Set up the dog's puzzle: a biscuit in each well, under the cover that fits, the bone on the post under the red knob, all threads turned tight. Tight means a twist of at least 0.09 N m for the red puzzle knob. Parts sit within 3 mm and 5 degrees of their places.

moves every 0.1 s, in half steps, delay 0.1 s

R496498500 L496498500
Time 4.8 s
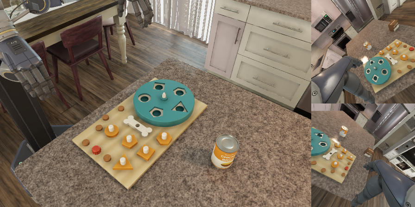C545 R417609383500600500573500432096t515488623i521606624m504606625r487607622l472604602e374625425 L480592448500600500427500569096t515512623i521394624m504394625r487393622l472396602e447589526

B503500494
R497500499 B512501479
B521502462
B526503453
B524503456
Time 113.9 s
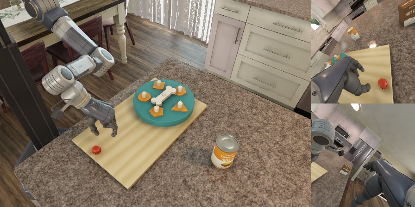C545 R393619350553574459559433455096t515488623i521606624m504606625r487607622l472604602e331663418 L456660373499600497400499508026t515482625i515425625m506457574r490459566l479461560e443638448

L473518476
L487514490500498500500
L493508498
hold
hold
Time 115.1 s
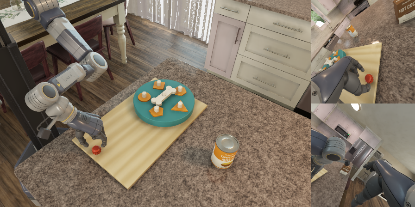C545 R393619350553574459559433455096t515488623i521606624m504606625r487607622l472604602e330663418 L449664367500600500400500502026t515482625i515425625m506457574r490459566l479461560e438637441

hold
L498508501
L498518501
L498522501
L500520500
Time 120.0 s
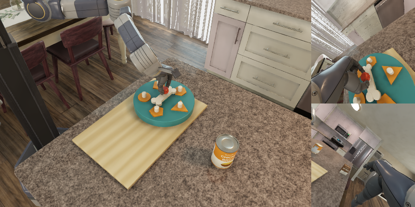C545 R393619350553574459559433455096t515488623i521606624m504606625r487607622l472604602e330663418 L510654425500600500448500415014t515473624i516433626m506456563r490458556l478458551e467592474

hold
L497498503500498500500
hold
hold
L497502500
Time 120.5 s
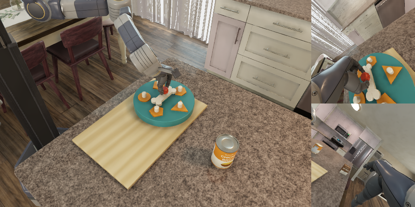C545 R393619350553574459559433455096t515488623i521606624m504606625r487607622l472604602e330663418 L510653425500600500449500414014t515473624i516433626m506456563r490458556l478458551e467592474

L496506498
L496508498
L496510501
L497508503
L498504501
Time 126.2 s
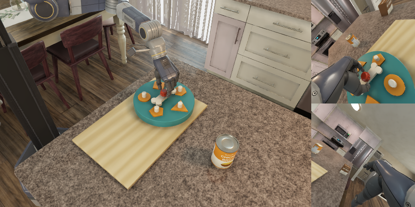C545 R393619350553574459559433455096t515488623i521606624m504606625r487607622l472604602e330663418 L510656425500600500438500578024t515480624i515426626m506456574r490460565l478461560e457602515

L497496500500420500500
L499498498500414500500
L499498498500404500500
L498498501502396499500e531506414
L498498501502394499500
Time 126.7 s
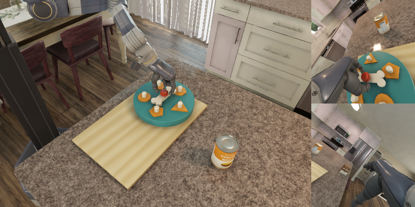C545 R393619350553574459559433455096t515488623i521606624m504606625r487607622l472604602e330663418 L509656425499600500401499510024t515480624i515426626m506456574r490460566l479461560e462600505

L497496500500394500500e521508396
L496498501501394502500
L496498501501406502500e506508403
L494500499501428502500
L496498501501454502500
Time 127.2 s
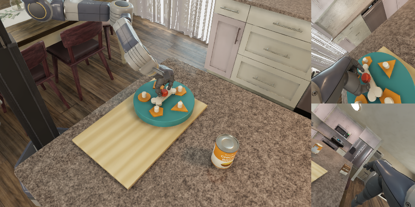C545 R393619350553574459559433455096t515488623i521606624m504606625r487607622l472604602e330663418 L510656425500600499436500424024t515480624i515426626m506456574r490460566l479461560e466603479

hold
L496498501500496500500
hold
hold
hold
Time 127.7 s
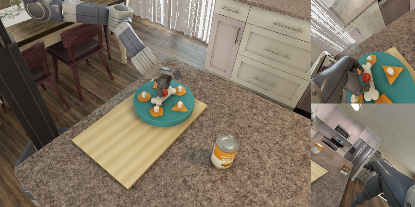C545 R393619350553574459559433455096t515488623i521606624m504606625r487607622l472604602e330663418 L509656425500600500453500412024t515480624i515426626m506456574r490460566l479461560e466603473

hold
L499498498
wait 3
Lt500495500i500506500
hold
Li500506500
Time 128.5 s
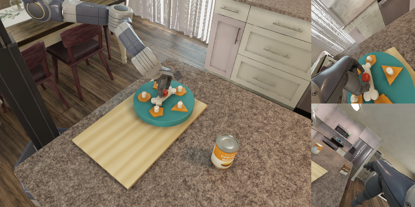C545 R393619350553574459559433455096t515488623i521606624m504606625r487607622l472604602e330663418 L510656425500600500453500412021t515478624i515428626m506456574r490460566l479461560e466603472

Lt500496500i500506500
Lt500496500i500506500
L497498500500504500500t500500499i500502499
L497498500500524500500t500495499i500507498m500500499r500500499l500500499
L496498501499546498500t501489497i502512496m500500497r500500497l500500497e503494542
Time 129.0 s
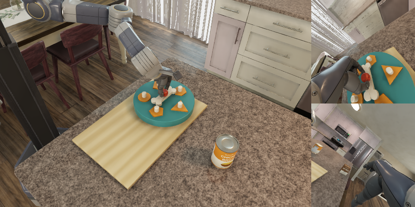C545 R393619350553574459559433455096t515488623i521606624m504606625r487607622l472604602e330663418 L510656425500600500450500414016t515476624i515432626m506456574r490460566l479461560e466603473

L496498501499572498500t501486497i502515496l501500497
L498498501500594500500m500500497r500500497e496486588
L497498500500604500500i502515496m500500497r500500497l501499497
L496498501500604500500t501486497i502514496m500500497e481490595
L496498501500604500500m500500497r500500497
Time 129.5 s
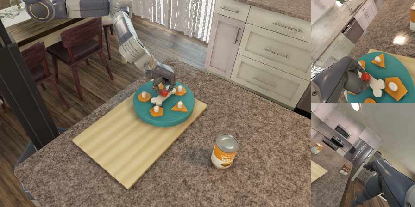C545 R393619350553574459559433455096t515488623i521606624m504606625r487607622l472604602e331663418 L510656425500600500403500477014t515474624i515434625m506456570r490460561l479460555e465601493

L496498501500602500500m500500497r500499497l500500498e470498583
L496498501497592500500e473490565
L497498503498582501500t500488497m500500497r500499497l500500498
L498498501498576501500e486500527
L498498501498574501500m500500497r500499498l500499499
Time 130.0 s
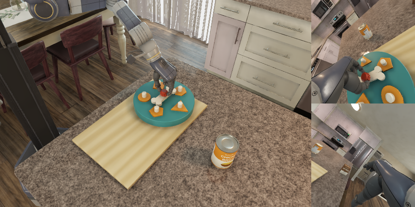C545 R393619350553574459559433455096t515488623i521606624m504606625r487607622l472604602e330663418 L509656425500600501421499561014t515473624i515433626m506456565r490459557l479460552e458599513

L498496501497572500500
L498496501499574498500
L498498501500576500500i502516496m500499499r499499499l500499499
L498498501500580500500e519522454
L498498501500590500500
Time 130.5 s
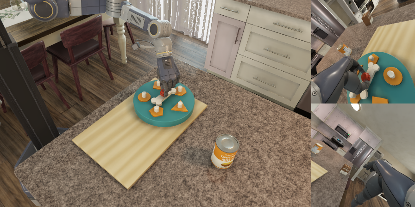C545 R393619350553574459559433455096t515488623i521606624m504606625r487607622l472604602e330663418 L510656425500600500480500598014t515473624i515433626m506455563r490458556l478459551e457605512

L498498501500598500500
L498498501500598500500e536480394
L498498501502592499500
L498498501502582499500
L498498501503568500500
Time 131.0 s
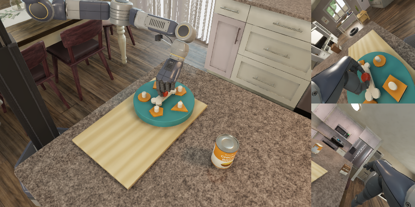C545 R393619350553574459559433455096t515488623i521606624m504606625r487607622l472604602e331663418 L510656425500600499563500578014t516473624i515433626m506455562r490457556l478458551e465604488

L498496501503546500500
L497496503502522499500
Lt498488497
hold
hold
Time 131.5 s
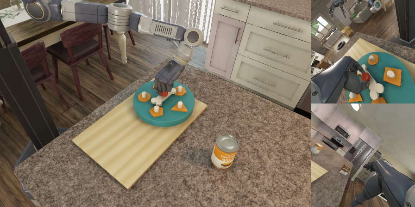C545 R393619350553574459559433455096t515488623i521606624m504606625r487607622l472604602e331663418 L510656425500600499583501556014t516473624i515433626m506455562r490457556l478458551e466600470

Lt500493499i502509498
Lt501499500i500501500
Lt501501500i500499500
L498496501502496499500t500503500i499497500
L498498501502478499500t500504500i500497500
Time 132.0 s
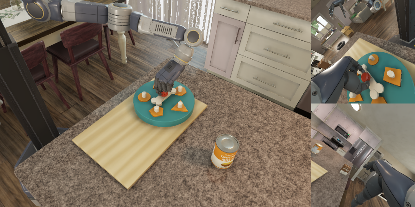C545 R393619350553574459559433455096t515488623i521606624m504606625r487607622l472604602e331663418 L510656425500600500582500557017t516475624i515431626m506455562r490457556l478458551e466600470

L496498501500456500500t500506500i500494499m500501502r500501502l500501501
L495498504500434500500t500504500i500495499m500501507r500501504l500502504e494520607
L495498504500418500500i500497499m500502507r500502507l501503504
L496498501500408500500m500501507l501501505
L496498498500400500500i500501500m500500505e466516602
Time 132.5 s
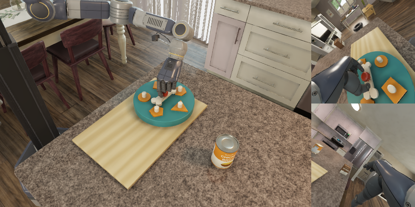C545 R393618351553574459559433455096t515488623i521606624m504606625r487607622l472604602e330663418 L510656425500600501539499592024t515480624i515425625m506457569r490459561l478461555e465604492

L496498498497404500500m500499504r500500502l501500503
L494498499497412500500r500500502l500500502e475486564
L496498501500418500500m500500502r500500502
L497498500500424500500r500500502l500500502
L496498498497426500500
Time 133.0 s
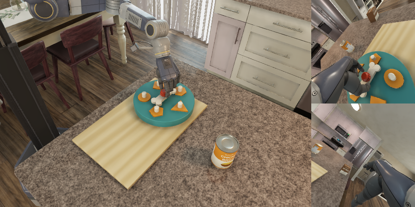C545 R393619350553574459559433455096t515488623i521606624m504606625r487607622l472604602e330663418 L510656425500600501456499590024t515480624i515426625m506456574r490460565l478461558e457603513

L497498500500426500500e506472495
L497498500500424500500
L497498500500422500500
L498498501500416500500
L500498500500406500500e529500433
